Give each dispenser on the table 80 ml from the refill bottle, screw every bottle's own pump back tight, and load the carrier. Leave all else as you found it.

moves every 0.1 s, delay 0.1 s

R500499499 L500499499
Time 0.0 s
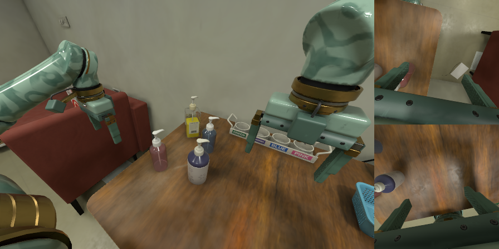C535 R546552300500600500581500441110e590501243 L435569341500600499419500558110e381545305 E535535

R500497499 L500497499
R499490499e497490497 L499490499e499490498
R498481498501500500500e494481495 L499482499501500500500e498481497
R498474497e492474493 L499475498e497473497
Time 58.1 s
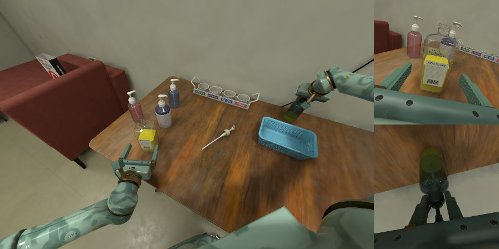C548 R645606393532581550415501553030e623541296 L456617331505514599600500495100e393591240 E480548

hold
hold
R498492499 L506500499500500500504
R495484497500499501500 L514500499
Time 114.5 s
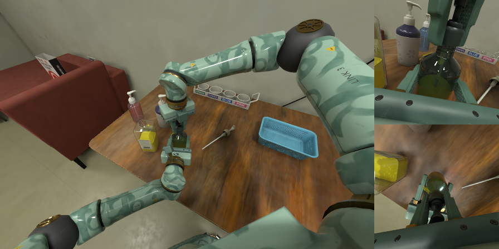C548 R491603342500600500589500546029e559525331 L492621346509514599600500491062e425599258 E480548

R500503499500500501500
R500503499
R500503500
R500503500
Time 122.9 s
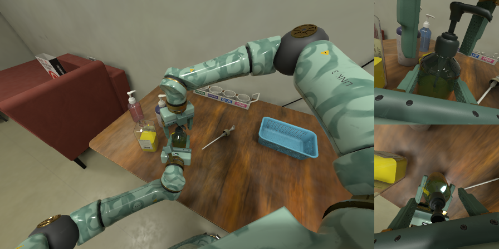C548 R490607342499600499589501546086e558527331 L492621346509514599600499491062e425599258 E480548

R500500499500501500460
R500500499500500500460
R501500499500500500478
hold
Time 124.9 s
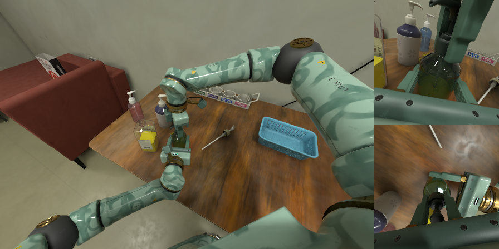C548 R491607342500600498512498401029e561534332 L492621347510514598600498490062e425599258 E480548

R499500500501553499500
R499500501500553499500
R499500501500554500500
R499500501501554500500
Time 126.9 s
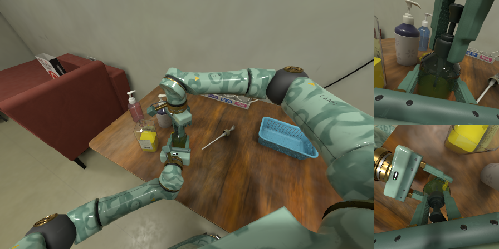C548 R491607342499600499446501584029e563548331 L492621346512515598599499488061e424599258 E480548

hold
hold
hold
hold
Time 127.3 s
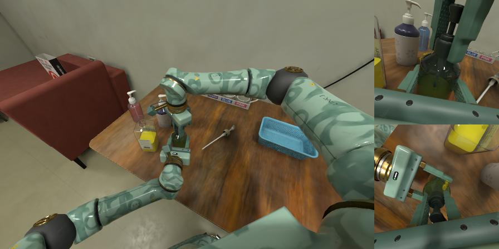C548 R490607342499600499446501584029e563548331 L492621346512515598599498488061e424598258 E480548

hold
hold
hold
R500500500500500500540 L500500500500500500539
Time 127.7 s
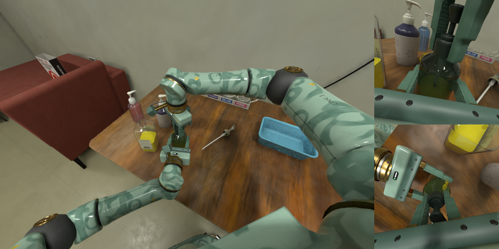C548 R491607342499600499446501584029e563548331 L492621346512515598599498488061e424599258 E480548

R500500500500500500540
R500500500500500500540
R500499499500500500523
hold
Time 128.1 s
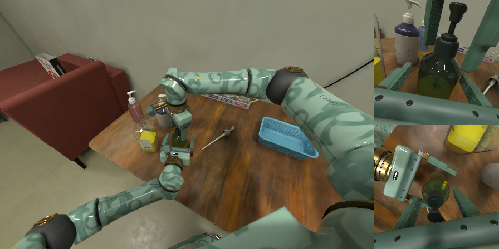C548 R490607342499600499446501584072e563548331 L492622346512515598599498488100e424599258 E480548

hold
L500499499
L500498497500499500500
L500498494501497501500
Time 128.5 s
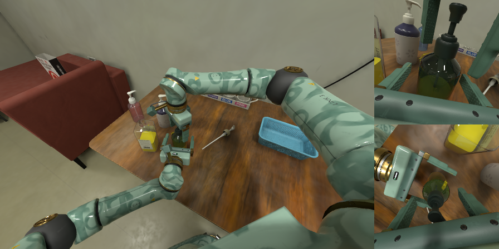C548 R490607342499600499446501584086e563548331 L492621346512515598599499488100e424599258 E480548

R500500500501500499500 L499497484
R500500500502500498500 L497496473500499500500
R500500500506493495500 L492494464
R501499500510483490500 L487491460
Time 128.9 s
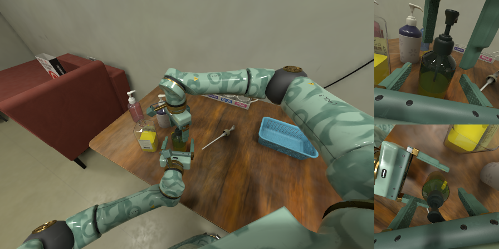C548 R490607342501600500446500584086e562548331 L491620340509514599600499491100e422601254 E480548

R501499501516473485500 L476488467
R501498501521467483500 L464485479501499501500
R500497501524464483500 L454482490e458484487
R500497501524466486500e477472497 L451480497e455477490
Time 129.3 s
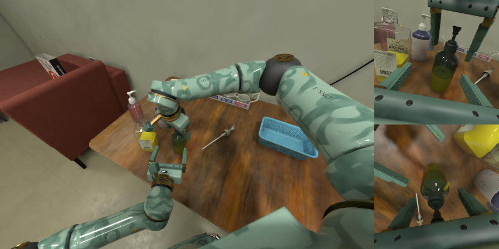C548 R491607343515596524420497560086e554540332 L482616327509515598600499491100e411602244 E480548

R500497500519474490500e480474496 L449478502
R500498499513482494500 L448477504
R500499499506491497500 L449476504
R500500500502497499500 L450476504
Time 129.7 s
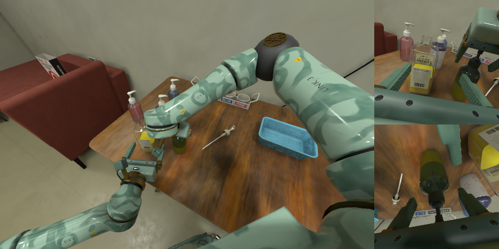C548 R491606343513582556403499524086e546530331 L461607327509514599600500491100e393591240 E480548

L451475505
L451474506
L453472508
L454469510
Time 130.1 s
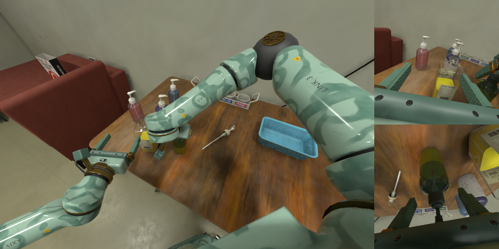C548 R491606343513581558402500521086e546530331 L438595329509514599600500491100e376573230 E480548

L456468511
L456468511
L457469510
R500499499500500500460 L460471509
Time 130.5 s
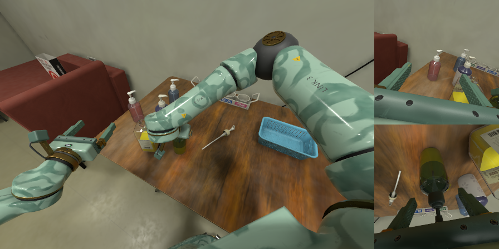C548 R491606343513581558402500521086e546530331 L419583334509514599600500491100e370560224 E480548

R500499499500500500460 L470478507
R500499499500500500460 L480485505
R501500500500500500478 L490492502
hold
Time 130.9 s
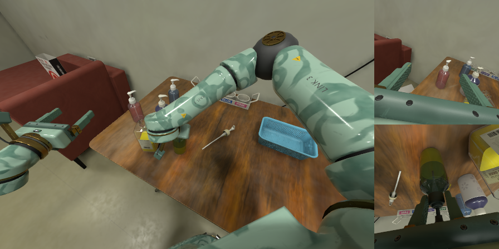C548 R490606343512581558402500521030e546529331 L408574337509514599600500491100e368554221 E480548

hold
hold
hold
hold
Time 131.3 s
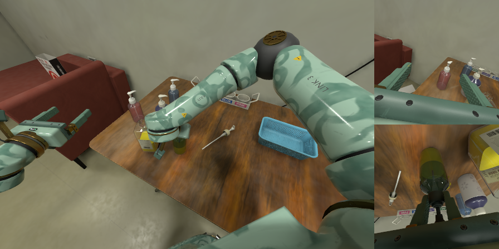C548 R491606343512581558402500521029e546530331 L408574337509514599600500491100e368554221 E480548

R500493500500499499500
R501483501500497499500
R506469503500493500500
R514461505500488500500
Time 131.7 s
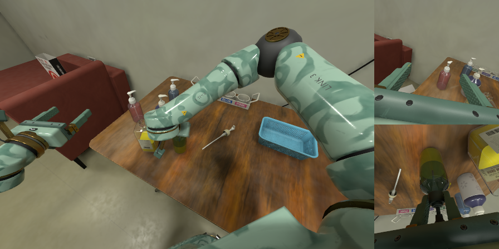C548 R491603343512581558402501519029e547527330 L408574337509514599600500491100e368554221 E480548

R525461510500483500500
R535465514500480500500 L501499500
R541468517500479500500
R544469518500478500500e582491474
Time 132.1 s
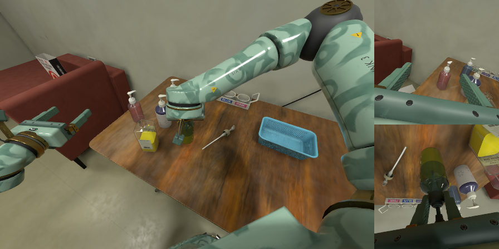C548 R500588347498581559400501497029e568518329 L408574337509514599600500491100e368554221 E480548

R545470518500478500500 Le499497501
R545471517500479500500
R545470518500479500500
R545471519500478500500
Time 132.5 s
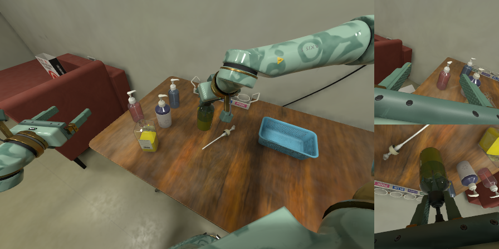C548 R521574356478581554408501462029e607519311 L408574337509514599600500491100e367553221 E480548

R545470519501478501500
R545470519501479500500
R546470519501478500500
R545471519501478500500
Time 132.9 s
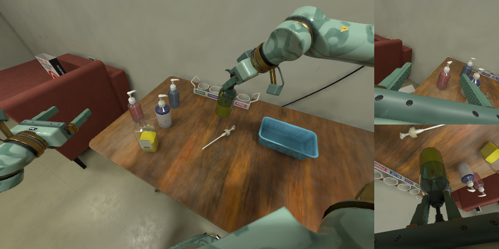C548 R538563362464581546421500438029e620525299 L408574337509514599600500491100e367553221 E480548

R544472518501479500500
R540474517500481499500
R530480513500485499500
R520486508500490499500
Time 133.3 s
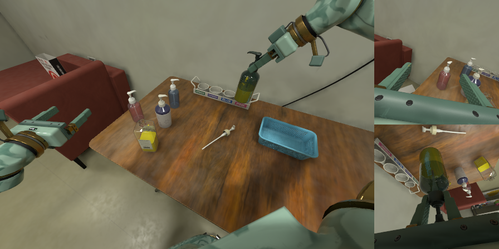C548 R556551370451581533444500417029e623528295 L408574337509514599600500491100e367553221 E480548

R509493503500495499500
R503497501
hold
hold
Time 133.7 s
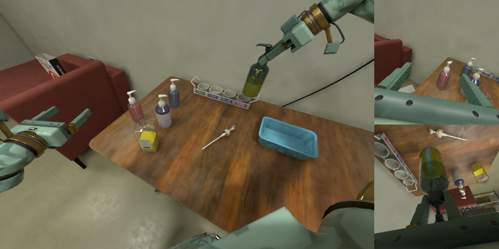C548 R562548372449581528452500412029e622527296 L408574337508514599600500491100e367553221 E480548

hold
B501501500
B503503502
B506505503
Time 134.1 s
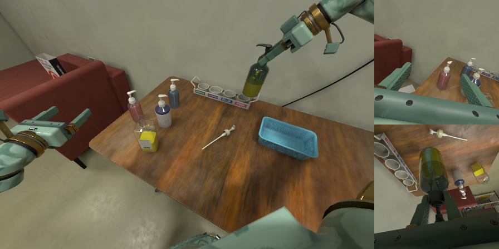C548 R562548372449581528452500412029e622527296 L408574337508514599600500491100e367553221 E480548

B509507504
B512509505
B515511507
B517513508
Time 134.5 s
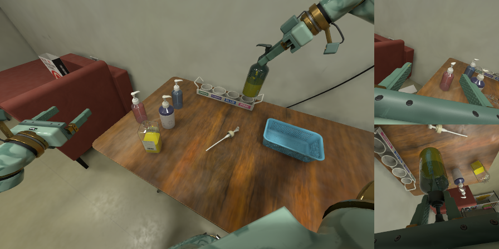C548 R562548372449581528452500412029e621527297 L408574337508514599600500491100e366553221 E480548

B520515509
B522516510
B523518511
B525519511
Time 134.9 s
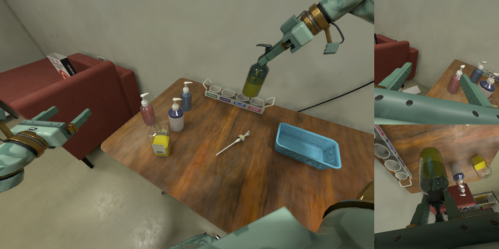C548 R562548372449581528452500412029e621527297 L408574337508514599600500491100e366553221 E480548

B527521512
B527522513
B528522513
B529522513
